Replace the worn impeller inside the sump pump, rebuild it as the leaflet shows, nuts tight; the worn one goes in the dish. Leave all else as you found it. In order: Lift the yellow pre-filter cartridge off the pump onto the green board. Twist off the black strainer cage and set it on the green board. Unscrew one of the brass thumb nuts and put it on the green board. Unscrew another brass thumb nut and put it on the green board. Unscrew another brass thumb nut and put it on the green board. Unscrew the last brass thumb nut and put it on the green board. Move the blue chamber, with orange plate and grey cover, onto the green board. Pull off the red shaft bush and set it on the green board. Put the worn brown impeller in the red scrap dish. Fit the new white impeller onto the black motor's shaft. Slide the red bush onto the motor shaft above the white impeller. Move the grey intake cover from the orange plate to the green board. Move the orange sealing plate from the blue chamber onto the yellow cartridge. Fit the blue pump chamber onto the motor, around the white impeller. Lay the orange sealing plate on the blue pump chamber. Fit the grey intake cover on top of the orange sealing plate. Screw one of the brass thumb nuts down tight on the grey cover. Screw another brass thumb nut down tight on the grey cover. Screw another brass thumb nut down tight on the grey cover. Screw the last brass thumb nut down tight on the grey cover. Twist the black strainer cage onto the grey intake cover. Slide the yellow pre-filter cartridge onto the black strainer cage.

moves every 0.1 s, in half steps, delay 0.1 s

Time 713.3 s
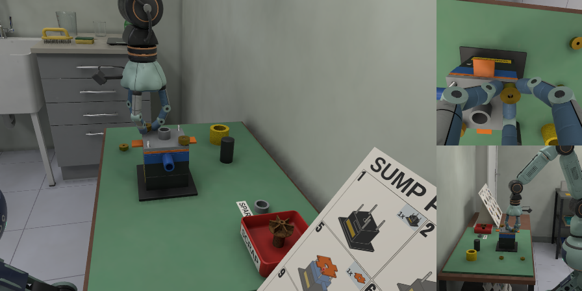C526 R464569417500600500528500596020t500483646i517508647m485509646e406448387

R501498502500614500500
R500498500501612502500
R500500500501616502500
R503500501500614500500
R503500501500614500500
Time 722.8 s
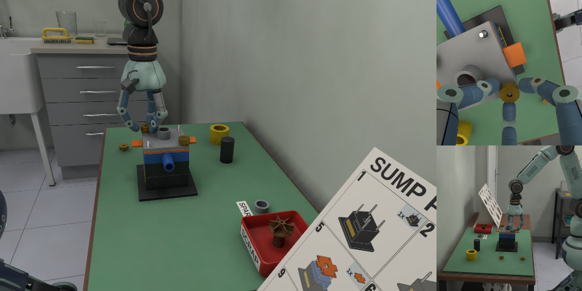C526 R464569417500600500414500551026t500479646i519510646m482510647e406448387

R500504500500432500500t500504500i500501500m500501500
R500500500500476500500t500501500i499500500m501500500
Rt500504498i494497497m507497497
Rt500507497i490494496m512494495
R500500500500508500500t500506497i492495496m511495495
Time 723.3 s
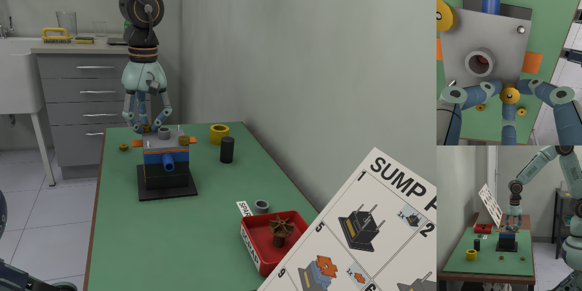C526 R464569417500600500401500511022t500481646i516509646m483509646e407449388

R500500500500546500500t500506497i492495496
R500500500500590500500i492496496
R499500498500610500500t500507497i490497496m510494495
R500500500500612500500t500508497i489497495m511493494
R500500500500614500500t500509496i487496494m512492493
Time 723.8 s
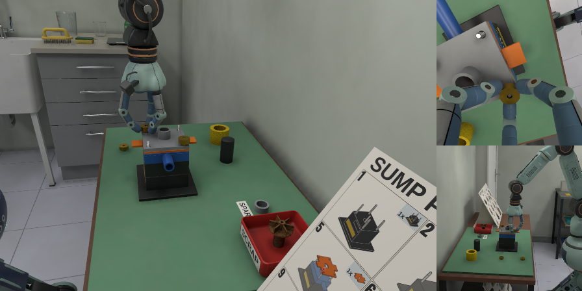C526 R464569417500600500429500570020t500482646i516508646m485509646e407449387

R500500500500614500500m513491493
R500500500500614500500
R500500500501614502500i487495494
R502500499501614502500m512492493
R502500499498614501500
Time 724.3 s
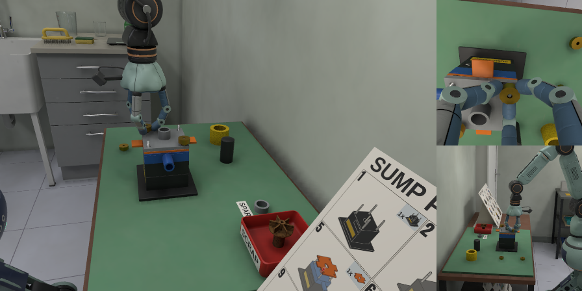C526 R464569417500600500537500593020t500482646i516508646m485509646e407449387

R500498500498616501500
R502500499500614500500
R502500499500612500500i486496494m511491494
R502500499501614502500t500509496i484499494m508487494
R502502499503616501500
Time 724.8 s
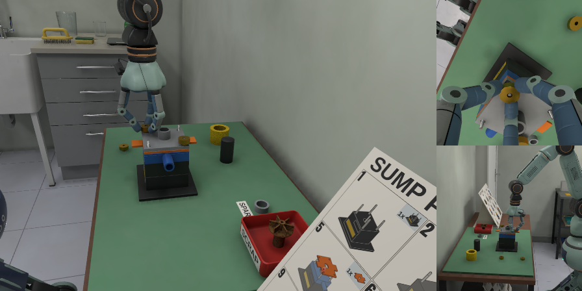C526 R464569417500600500599500511020t500482646i516507646m486509646e407449388

R502500499501614502500
R501500497501614502500i486500494m511490493
R501500497500614500500
R499500498500614500500
R499500498500614500500
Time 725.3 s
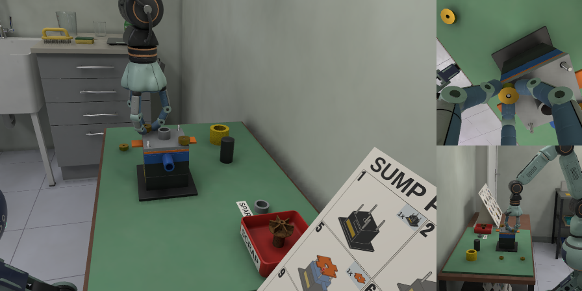C526 R464569417500600500557500418020t500482646i515508646m484508646e407449388

R501500497500614500500
R499500498501614502500
R499500498501614502500
R499502498499606503500i486503495m512488492
R500502500499568503500
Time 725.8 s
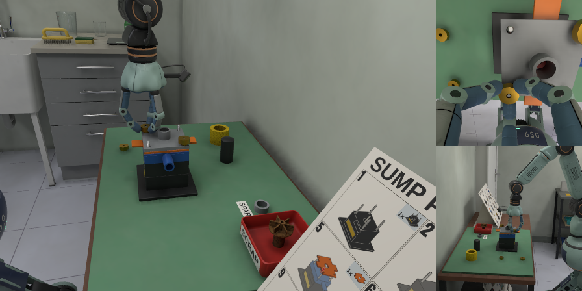C526 R464569417501600500466500406019t500482646i515506645m484509646e407448387

R500500500500526500500t500507497i488503496m509489494
Rt500508496i486502495m510488493
Rt500509496m511487493
Rt500507497i489502496m510491494
Rt500502499i496500499m503496498
Rt500499500i501500500m499500500
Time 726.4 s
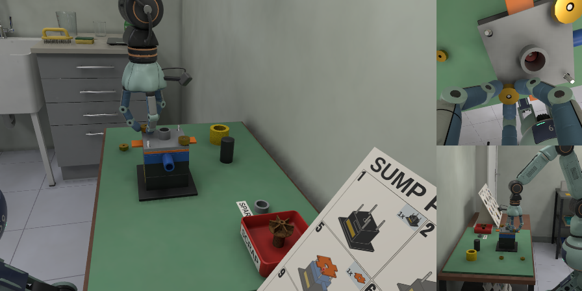C526 R464569417500600500448500415020t500482646i516507646m484510646e407449388

Rt500497500i503502500m497501500
Rt500497500m497501500
hold
Ri502502500m498501500
Rt500499500
Rt500498501i501502501
Ri501502501
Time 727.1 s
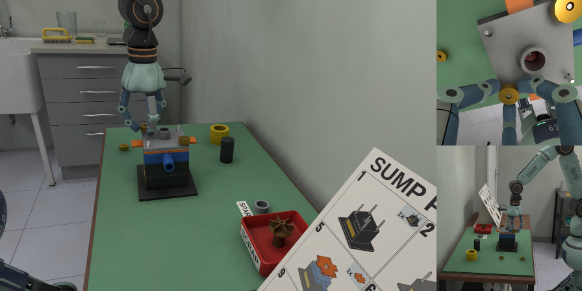C526 R464569417500600500448500415029t500478646i520510646m480512647e407449388

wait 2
R500476500
R499456503500496500500t500496500i503502500m497502500
R501456516500482500500
R503472531500464500500i503502500
R508494545500436500500
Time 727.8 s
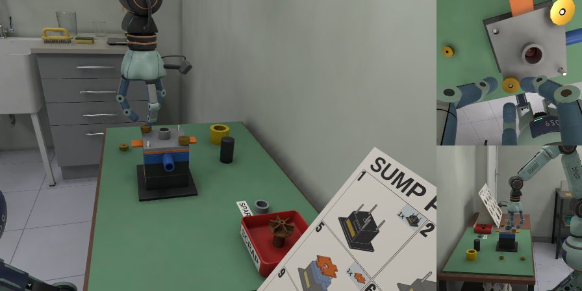C526 R464562418500600500453500412035t500474647i522512647m478513647e403447386

R510514553500414500500m499500500
R510526556500404500500
R509532554500400500500
R507538548500400500500
R507544543502400499500
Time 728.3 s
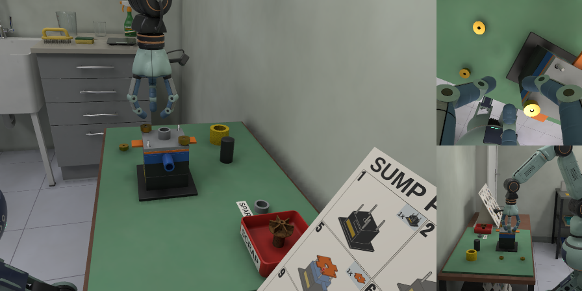C526 R466566432500600499528499404038t500473647i523513647m477513647e410451393

R506546542502402499500
R506544542502402499500
R506544542500400500500
R507546541500400500500
R507546541502402499500
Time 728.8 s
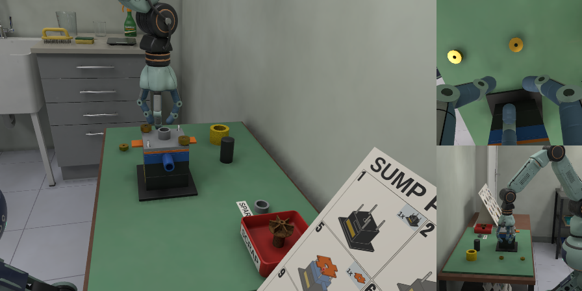C526 R468579444500600499597500475038t500473647i524513647m477513647e420459404

R507544541502406499500
R505540537500424500500
R505534533500450500500
R503518519502474499500
R500506504
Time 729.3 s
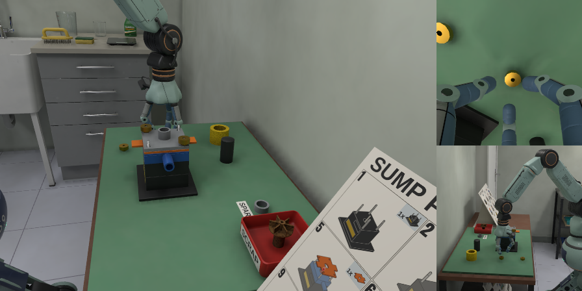C526 R470590454500600499591500542038t500473647i524514647m477513647e425466412

hold
hold
R502524499t500501500i499499500m501500500
R503544498t500505498i494497498m505497498
R502538499t500505500i496498500m504498500
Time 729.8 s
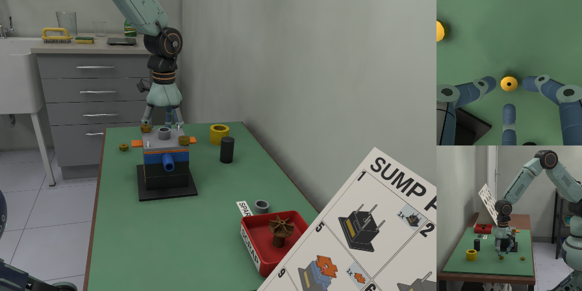C526 R470592454500600500590500543038t500473647i523513647m477513647e426467412

R500520500t500505500i496498500m504498500
R500508500t500503501i497498501m502498501
Rt500505500i496498500m503498500
Rt500505500i496497500m504498500
Rt500505500i495497500m504498500
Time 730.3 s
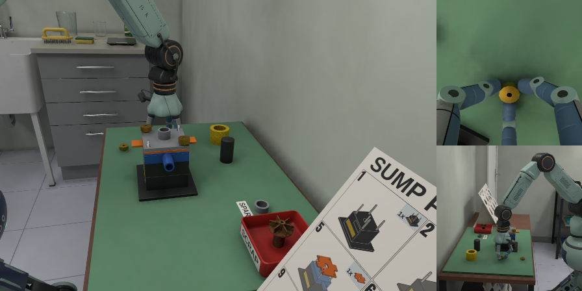C526 R470598454500600500590500543024t500481647i517510647m482510646e428470414

Rt500501500i499499500m501500500
Rt500505498i494496497m506496497
R500500500t500509495i489493493m511493494
R500494500t500511494i486492491m514492492
R501486497500498500500i487493493
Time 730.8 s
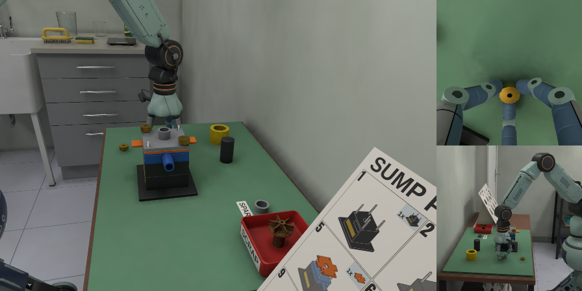C526 R470597454500600500590500543020t500483646i515509646m484509646e428470414

R502470492500482500500
R506454484500460500500
R511446474500432500500
R512444466500410500500
R514446462500398500500
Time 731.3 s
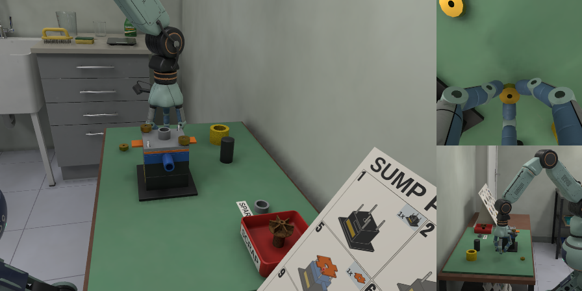C526 R472587450500600500568499574019t500483646i515509646m484509646e424463407

R514446460500394500500
R514448460499394498500
R514450460499394498500
R516450459499394498500
R516450459500394500500
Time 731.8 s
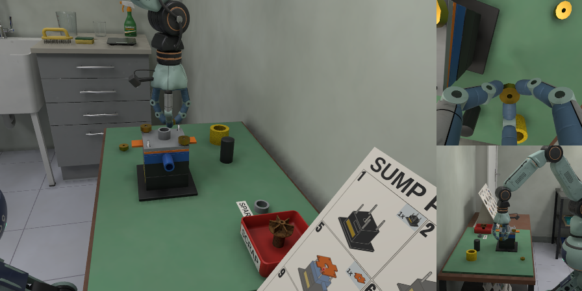C526 R475574440500600501485499599019t500483646i515509646m484509646e420458400

R517450456498392501500
R517454456499394498500
R517456453499394498500
R517462453499400498500
R515482461500420500500
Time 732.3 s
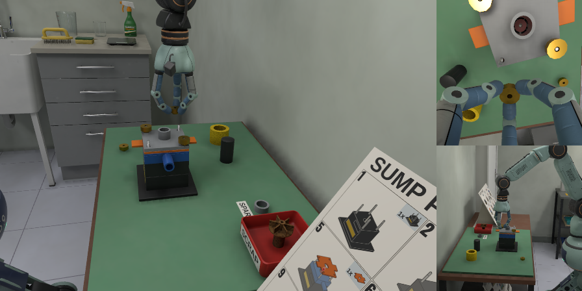C526 R480561428500600500409500541019t500483646i515509646m484509646e415453393

R510504472500446500500i487494494m513491493
R505512485499472498500
R502510496
Rt500506498i491497496m509494496
hold
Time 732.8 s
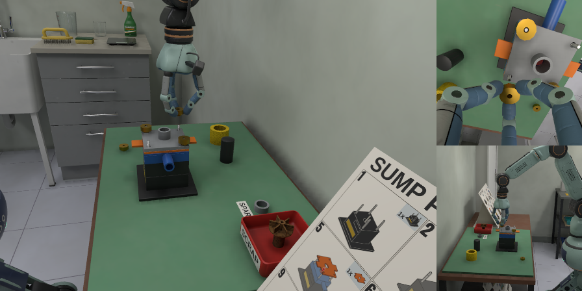C526 R482560422500600500400500498019t500483646i515509646m484509646e415453391

Ri491496496m509494495
Rt500507497m510495495
R500502500
R499512498
R501524497
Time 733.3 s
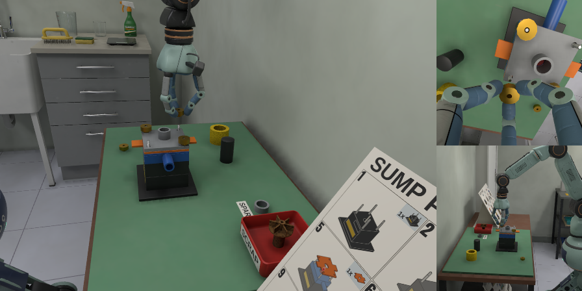C526 R483561422500600500400500499020t500483646i515509646m483509646e415453391

R501526497
R502522499
R500516500
R500512500
hold
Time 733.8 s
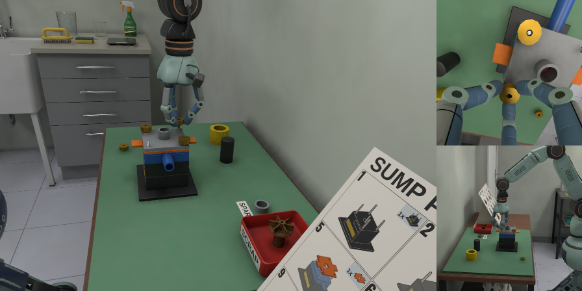C526 R483566421500600500400500499020t500483646i515509646m483509646e418454392

hold
hold
R500508500
R500514500500508500500
R500510500501548502500
